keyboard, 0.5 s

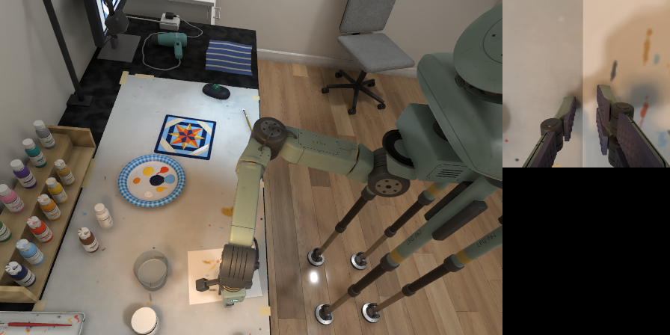R 63 888 255, 0 100 0, -16 0 99, 22. Camera 907, 11 78 62, 99 -14 0

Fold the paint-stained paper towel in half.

> a1 w7 x14
